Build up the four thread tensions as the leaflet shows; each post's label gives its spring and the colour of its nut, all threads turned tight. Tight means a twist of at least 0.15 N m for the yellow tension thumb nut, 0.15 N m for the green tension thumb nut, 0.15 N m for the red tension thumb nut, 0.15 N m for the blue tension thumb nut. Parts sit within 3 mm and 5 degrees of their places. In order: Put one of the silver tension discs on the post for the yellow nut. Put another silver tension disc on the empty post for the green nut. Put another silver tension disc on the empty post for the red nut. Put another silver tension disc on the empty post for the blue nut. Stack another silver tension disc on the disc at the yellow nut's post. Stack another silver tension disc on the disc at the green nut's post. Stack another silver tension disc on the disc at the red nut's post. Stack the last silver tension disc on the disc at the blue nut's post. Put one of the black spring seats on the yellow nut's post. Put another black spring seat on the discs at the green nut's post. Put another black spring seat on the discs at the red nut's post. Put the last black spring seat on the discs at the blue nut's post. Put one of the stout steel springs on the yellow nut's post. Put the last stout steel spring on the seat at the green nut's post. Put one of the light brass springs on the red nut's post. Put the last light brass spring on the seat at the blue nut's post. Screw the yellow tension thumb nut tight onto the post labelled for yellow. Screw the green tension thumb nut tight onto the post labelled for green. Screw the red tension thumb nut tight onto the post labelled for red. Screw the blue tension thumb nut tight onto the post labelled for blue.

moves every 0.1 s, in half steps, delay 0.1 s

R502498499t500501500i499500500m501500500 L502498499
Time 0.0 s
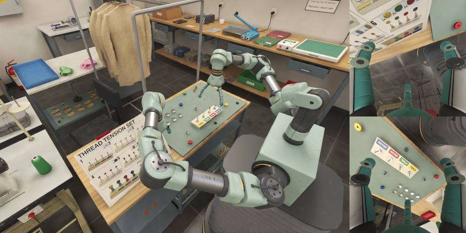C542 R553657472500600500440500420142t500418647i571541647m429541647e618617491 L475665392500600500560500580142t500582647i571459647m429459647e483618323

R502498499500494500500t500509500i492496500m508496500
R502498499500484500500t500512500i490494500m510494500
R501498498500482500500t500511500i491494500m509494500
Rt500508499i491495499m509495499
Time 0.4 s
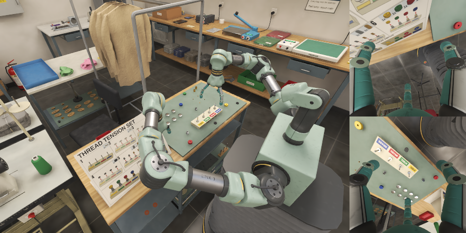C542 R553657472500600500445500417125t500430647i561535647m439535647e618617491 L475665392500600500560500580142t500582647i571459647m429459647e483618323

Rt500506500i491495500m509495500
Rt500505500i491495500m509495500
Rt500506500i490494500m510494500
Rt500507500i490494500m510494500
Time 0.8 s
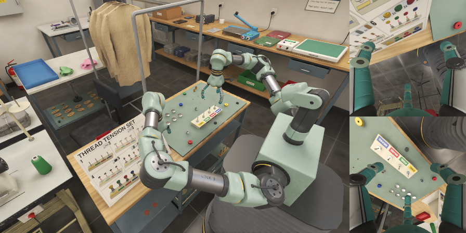C542 R553657472500600500447500415104t500437647i551529647m449529647e618617491 L475665392500600500560500580142t500582647i571459647m429459647e483618323

Rt500508500i490494500m510494500
Rt500508500i490494500m510494500
R503496497t500508500i490494500m510494500
R503494497t500508500i490494500m510494500
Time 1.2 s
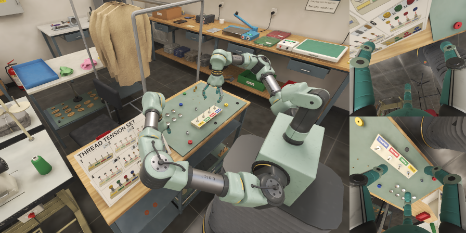C542 R553657472500600500447500415079t500447647i539522647m461522647e618617491 L475665392500600500560500580142t500582647i571459647m429459647e483618323

Rt500508500i489494500m511494500
R503496497t500511500i490494500m510494500
Rt500512500i495497500m505497500
Rt500512500i496498500m504498500
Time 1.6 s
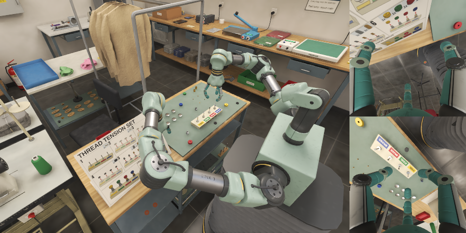C542 R553656472500600500447500415054t500459647i528516647m472516647e618616491 L475665392500600500560500580142t500582647i571459647m429459647e483618323

Rt500509500i499499500m501499500
Rt500508498i487493496m513493496
Rt500505500i499500500m501500500 B502502505
Rt500509497i490494496m510494496 B508507518
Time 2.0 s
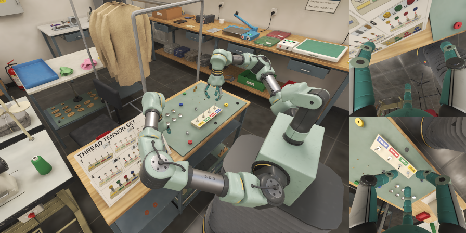C542 R553656472500600500447500415036t500469646i521512645m479512645e618616491 L475665392500600500560500580142t500582647i571459647m429459647e483618322

Rt500501501i505503502m495503502 B516514536
Ri505502501m495502501 B523520552
B527524562
B528525564
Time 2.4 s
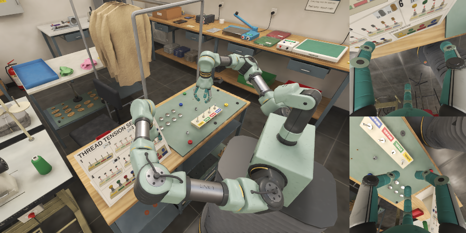C542 R527657462500600500459500409041t500471647i525514646m475514646e588616489 L460665372500600500549500587142t500582647i571459647m429459647e478618305

Ri501501500m499501500 B526523558
B520518546
B512511529
hold
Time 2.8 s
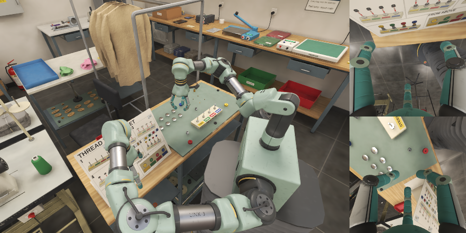C542 R501656448501600500472501404043t500471647i526515646m474515646e559616484 L447666349501600500536499593142t500582647i571459647m429459647e475618285

hold
R507498506
hold
hold
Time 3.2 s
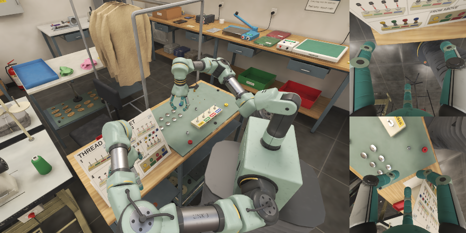C542 R503656449500600500472500404043t500471647i526515646m474515646e559616484 L449665350500600500536500593142t500582647i571459647m429459647e475618286

hold
hold
hold
hold
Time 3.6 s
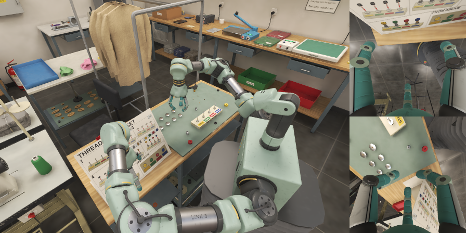C542 R501656448500600500472500404043t500471647i526515646m474515646e559616484 L448665350500600500536500593142t500582647i571459647m429459647e474618286

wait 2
L501498498
hold
R501502502
R498514514
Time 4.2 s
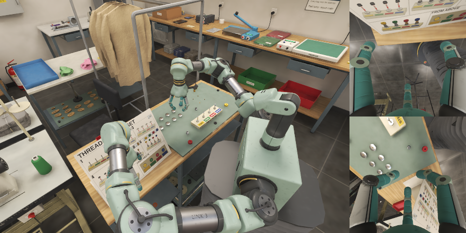C542 R502656448500600500472500404043t500471647i526515646m474515646e559616484 L448665350500600500536500593142t500582647i571459647m429459647e475618286

R495534532
R489560553
R484582570
R480596582
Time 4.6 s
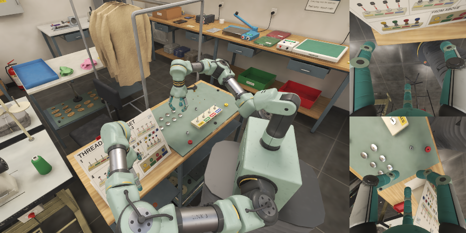C542 R500663454500600500472500404043t500471647i526515646m474515646e560622487 L448665350500600500536500593142t500582647i571459647m429459647e475618286

R479602587
R477604591
R478604589
R479602587
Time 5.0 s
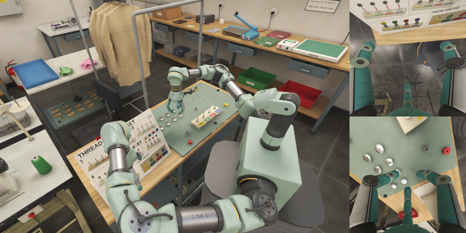C542 R496679468501600499472500404043t500471647i526515646m474515646e562631490 L448665350500600500536500593142t500582647i571459647m429459647e475618286

R481598580
R485588564
R491574545
R495556526501498502500
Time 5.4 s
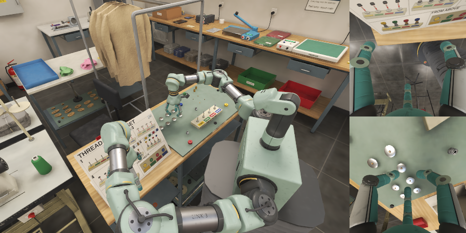C542 R493695481501600499472500404043t500471647i526515646m474515646e562640491 L448665350500600500536500593142t500582647i571459647m429459647e475618286

R499538512
R499522502
hold
hold
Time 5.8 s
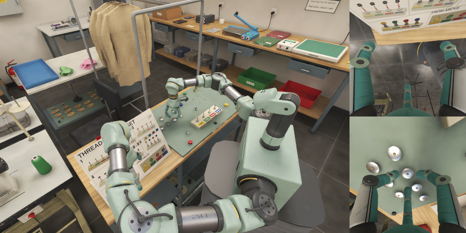C542 R492702483500600500473500404043t500471647i526515646m474515646e563643492 L448665350500600500536500593142t500582647i571459647m429459647e475618286

hold
L502498499
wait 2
R502506499
R500516500
R500530500
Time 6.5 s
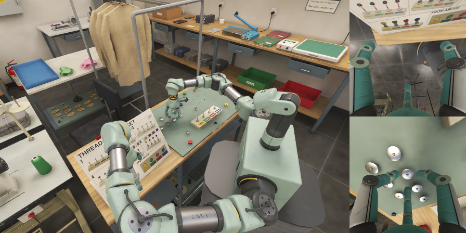C542 R492703483500600500473500404043t500471647i526515646m474515646e563644492 L448665350500600500536500593142t500582647i571459647m429459647e475618286

R500534500
R502530499
R502520499t500505500i497498500m503498500
Rt500510500i491495500m509495500
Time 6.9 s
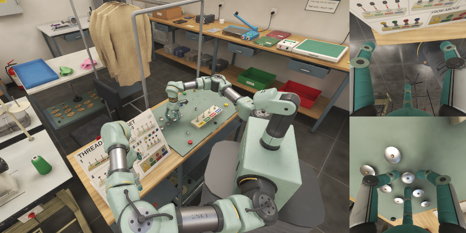C542 R492708483500600500473500404043t500471647i526515646m474515646e562646492 L448665350500600500536500593142t500582647i571459647m429459647e475618286

R503502497500498500500t500504499i496498499m504498499
Rt500503500i498499500m502499500
R501498498t500501500i498499500m502499500
Rt500505499i495497499m504497499
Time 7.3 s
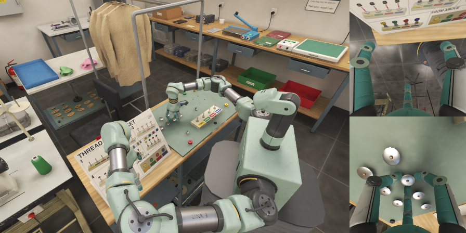C542 R492710483500600500474500404031t500477646i521512646m479512646e562647492 L448665350500600500536500593142t500582647i571459647m429459647e475618286

Rt500503500i498499500m502499500
hold
Rt500504498i495497498m505497498
Rt500506497i492495496m508495496
hold
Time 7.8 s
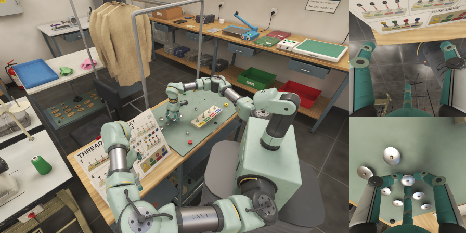C542 R492710483500600500474500404027t500480646i519511646m481511646e562647492 L448665350500600500536500593142t500582647i571459647m429459647e475618286

R502494499t500506498i492495497m508495497
R502486499i492496497
R505466497
R510440495
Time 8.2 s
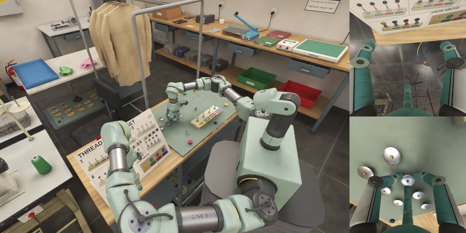C542 R492708483500600500474500403026t500480646i518510646m481511646e562646492 L448665350500600500536500593142t500582647i571459647m429459647e475618286

R534424489
R571418479
R605424470
R625432466
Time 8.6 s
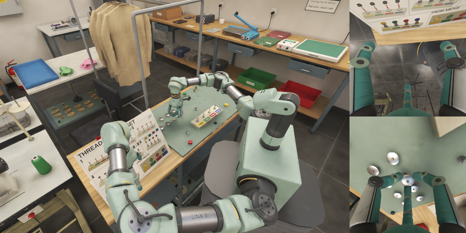C542 R501696481500600500474500404026t500480646i518511646m481511646e570640494 L448665350500600500536500593142t500582647i571459647m429459647e475618286

R633442464501502498500
R634448462
R625462466
R607480469
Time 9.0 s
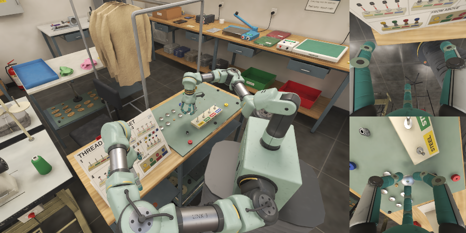C542 R522688475500600501473500404026t500480646i518511646m481511646e588638498 L448665350500600500536500593142t500582647i571459647m429459647e475618286

R580500476
R551516484
R524520490
R509516496
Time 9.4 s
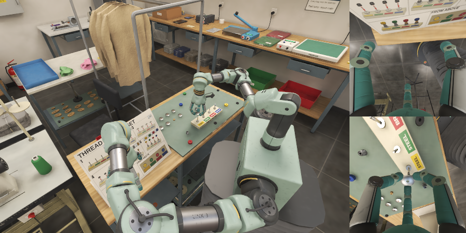C542 R532689473500600500473500404026t500480646i518511646m481511646e596640499 L448665350500600500536500593142t500582647i571459647m429459647e474618286

R502508499
hold
hold
hold
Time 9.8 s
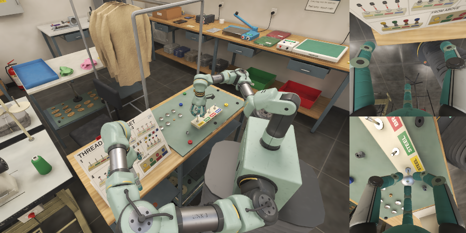C542 R532691473500600500473500404026t500480646i518511646m481511646e597640499 L448665350500600500536500593142t500582647i571459647m429459647e474618286

R501500498
R501504496499502502500
R501504496
R501504496
R502500499500500500500
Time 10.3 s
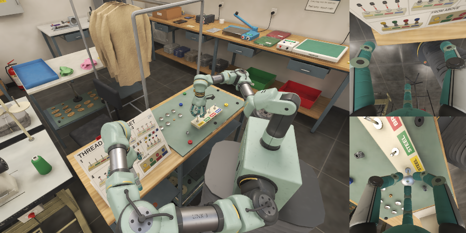C542 R532692472500600500472500404026t500480646i518511646m481511646e597641499 L448665350500600500536500593142t500582647i571459647m429459647e474618286

hold
Ri492497497m509495496
hold
hold
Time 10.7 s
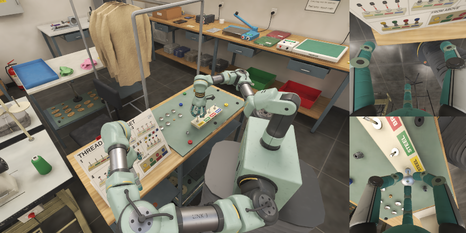C542 R532692473500600500472500404026t500480646i518511646m481511646e597641499 L448665350500600500536500593142t500582647i571459647m429459647e474618286

R501498498
R501500496
R501504496t500505498i494497498m507496497
R501506496t500504499i496498499m506497498
R501506498
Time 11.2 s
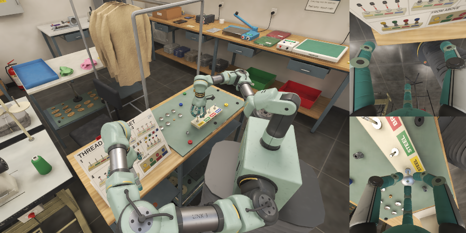C542 R532692472500600500472500404026t500480646i518511646m481511646e597641499 L448665350500600500536500593142t500582647i571459647m429459647e474618286

Ri495497498
R502502499t500504498
hold
hold
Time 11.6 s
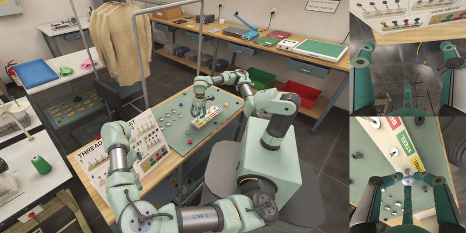C542 R532694473500600500472500404026t500480646i519511646m481511647e597642499 L448665350500600500536500593142t500582647i571459647m429459647e474618286

hold
R501506498
R501516498
R501526498
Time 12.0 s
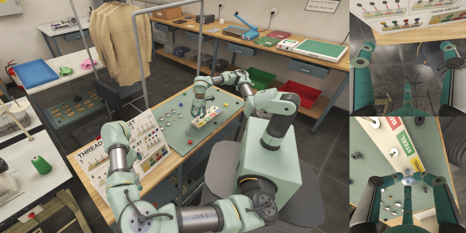C542 R532694472500600500472500404026t500480646i519511646m481511647e597642499 L448665350500600500536500593142t500582647i571459647m429459647e474618286

R502530499
R502532499
R503532497
R501528496
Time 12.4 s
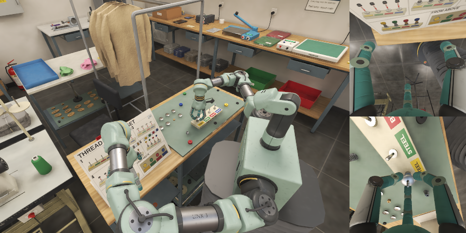C542 R532699473500600500472500404026t500480646i519511646m481511647e598644499 L448665350500600500536500593142t500582647i571459647m429459647e474618286

R501520498
R501512498
R502506499t500503499i496498498m505497497
R502502499500498500500t500501500i499499500m502499500
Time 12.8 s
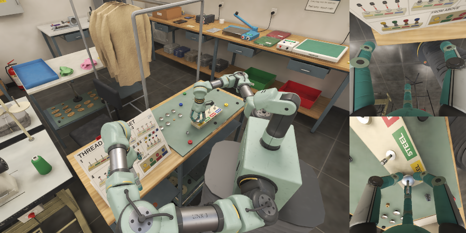C542 R532703472500600500472500404026t500480646i518511646m481511647e597645499 L448665350500600500536500593142t500582647i571459647m429459647e474618286

R502500499500496500500t500499500i501500500m499500500
R501498498t500498500i502501500m498501500
Rt500496500i503502500m497502500
Rt500495500i504502500m496502500
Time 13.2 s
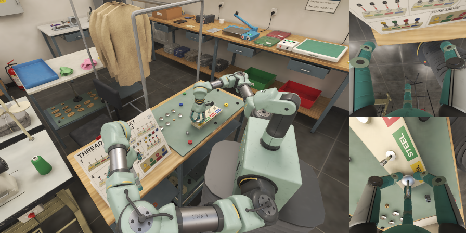C542 R532704472500600500474500403030t500478646i520512646m479512647e598646499 L448665350500600500536500593142t500582647i571459647m429459647e474618286

Rt500493500i505503500m495503500
Ri504502500
hold
Rt500498500i502501500
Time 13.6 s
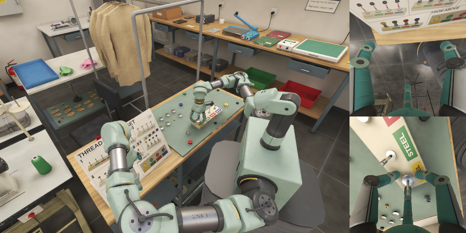C542 R532704472500600500474500403042t500471646i525515647m474515647e597645499 L448665350500600500536500593142t500582647i571459647m429459647e474618286

R502494499
R502478499
R502458499
R501424498e494466498
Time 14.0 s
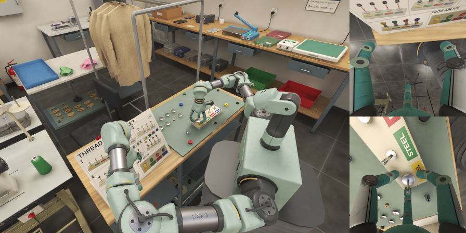C542 R532701473500600500474500403044t500470646i526515647m474515647e598645499 L448665350500600500536500593142t500582647i571459647m429459647e474618286

R495404503
R467416521
R435448544
R409492563
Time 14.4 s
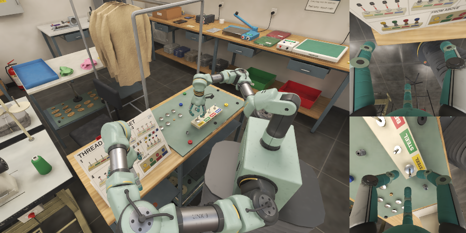C542 R528689475500600500474500403044t500470646i526515647m474515647e594639498 L448665350500600500536500593142t500582647i571459647m429459647e475618286

R397522574
R397542574502502501500
R404552570
R420554558
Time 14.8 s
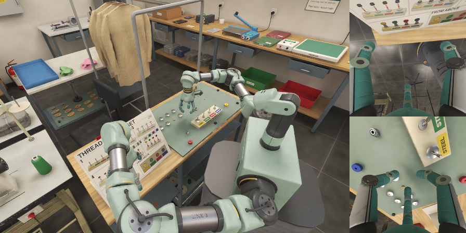C542 R511694487501600499473499404044t500470646i526515647m474515647e581639497 L448665350500600500536500593142t500582647i571459647m429459647e475618286

R439554545
R461548526
R480540513501502502500
R493524504
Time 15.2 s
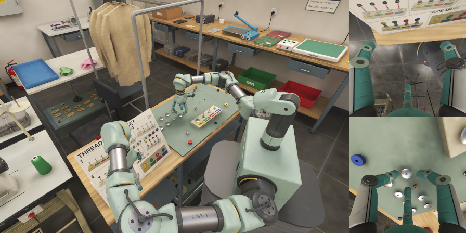C542 R503702493500600500473500404044t500470646i526515647m474515647e574643496 L448665350500600500536500593142t500582647i571459647m429459647e475618286

R500512500
hold
hold
hold
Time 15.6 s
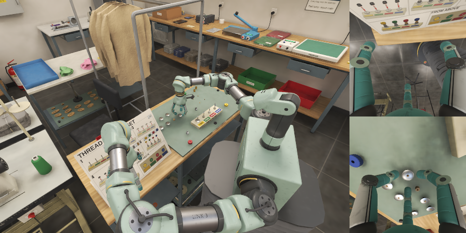C542 R503704494500600500472500404044t500470646i526515647m474515647e574644496 L448665350500600500536500593142t500582647i571459647m429459647e475618286

R501504498
R501512498
R501520498
R502524499
R502520499
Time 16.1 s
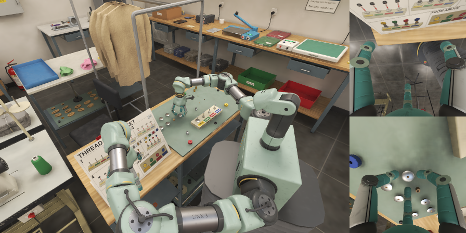C542 R503707494500600500472500404044t500470646i526515647m474515647e574646496 L448665350500600500536500593142t500582647i571459647m429459647e475618286

R502514499t500504500i497498500m504498500
R501506498500498500500t500511500i490494500m510494500
R501502498500496500500t500503499i496497498m505497498
Rt500502500i498499500m502498500
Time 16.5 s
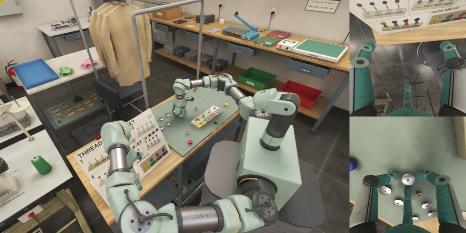C542 R503709494500600500473500404033t500476647i521512647m479512647e573647496 L448665350500600500536500593142t500582647i571459647m429459647e475618286

Rt500501500i499500500m501499500
Rt500505499i495497499m505497499
Rt500508498i491494497m510495497
Rt500505498i493496497m507496497
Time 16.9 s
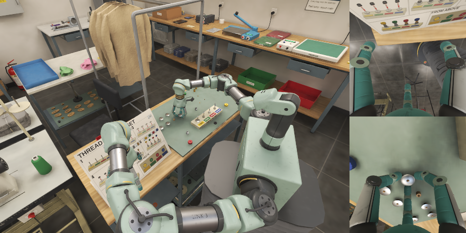C542 R503710494500600500474500403028t500478646i520512646m481511646e573647496 L448665350500600500536500593142t500582647i571459647m429459647e475618286

hold
hold
R502488499
R503478497
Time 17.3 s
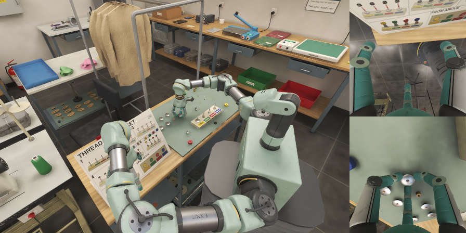C542 R503710494500600500474500403027t500479646i519511646m482510646e573647496 L448665350500600500536500593142t500582647i571459647m429459647e475618286

R509452496
R521430494
R554418485t500503499i495498498m504497498
R591420475
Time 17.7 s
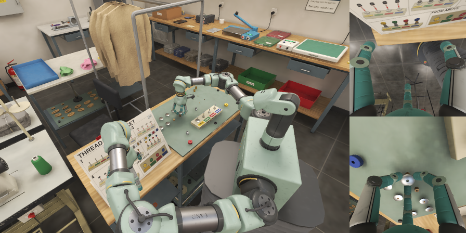C542 R505701493500600500474500403027t500478646i519511646m482510646e577643496 L448665350500600500536500593142t500582647i571459647m429459647e475618286

R620430468500502500500
R633438466t500504499i495497498m505497498
R635446465m506497498
R632456464t500505498i494496497m507497497
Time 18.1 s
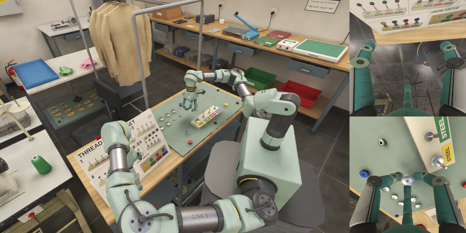C542 R525690488499600500473500404027t500478646i519511646m481510646e595640499 L448665350500600500536500593142t500582647i571459647m429459647e475618286

R616476467t500506498i493496497m508496497
R596498472499502498500
R564516481m507496497
R534526489t500504498i494497498m506497497
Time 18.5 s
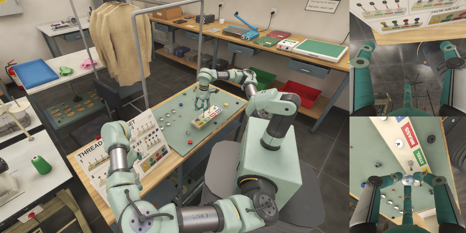C542 R542689484499600500473500404026t500479646i519511646m482510646e610642498 L448665350500600500536500593142t500582647i571459647m429459647e475618286

R514522496t500503499i496497499m505497498
R503512497
Rm504497498
hold
